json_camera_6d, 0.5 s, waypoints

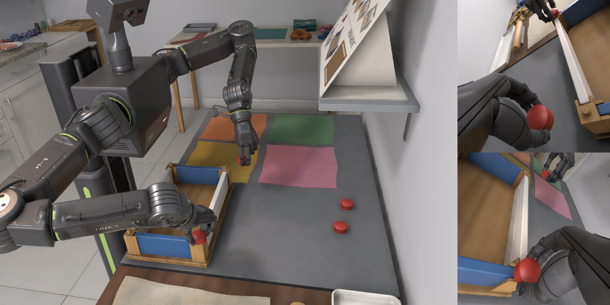R -71 201 871, 5 84 54, 60 -46 66, 28, tips 13 17 104, 20 57 106, 5 57 104, -8 36 47, -18 35 43. L 45 22 1106, 8 86 51, -18 -49 85, 28, tips 12 -18 104, 20 -59 105, 5 -59 105, -8 -36 47, -18 -35 43. Base. Camera 713, -7 -85 -52
{"right": {"position": [-0.071, 0.201, 0.871], "rotation": [-0.799, -0.289, 0.527, 0.599, -0.460, 0.655], "gripper": 0.028, "thumb": [0.013, 0.017, 0.104], "index": [0.020, 0.057, 0.106], "middle": [0.005, 0.057, 0.104], "ring": [-0.008, 0.036, 0.047], "little": [-0.018, 0.035, 0.043]}, "left": {"position": [0.045, 0.022, 1.106], "rotation": [-0.979, 0.164, -0.117, -0.184, -0.488, 0.853], "gripper": 0.028, "thumb": [0.012, -0.018, 0.104], "index": [0.020, -0.059, 0.105], "middle": [0.005, -0.059, 0.105], "ring": [-0.008, -0.036, 0.047], "little": [-0.018, -0.035, 0.043]}, "base": [0.000, 0.000, 0.000]}

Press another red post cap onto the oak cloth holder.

{"right": {"position": [-0.071, 0.201, 0.871], "rotation": [-0.799, -0.288, 0.528, 0.599, -0.460, 0.655], "gripper": 0.013, "thumb": [0.014, 0.036, 0.099], "index": [0.018, 0.045, 0.102], "middle": [0.005, 0.051, 0.103], "ring": [-0.009, 0.036, 0.047], "little": [-0.018, 0.035, 0.043]}, "left": {"position": [-0.008, 0.024, 1.117], "rotation": [-0.997, 0.077, 0.015, -0.025, -0.493, 0.869], "gripper": 0.013, "thumb": [0.014, -0.036, 0.099], "index": [0.019, -0.049, 0.103], "middle": [0.005, -0.049, 0.101], "ring": [-0.008, -0.036, 0.047], "little": [-0.018, -0.036, 0.042]}, "base": [0.000, 0.000, 0.000]}
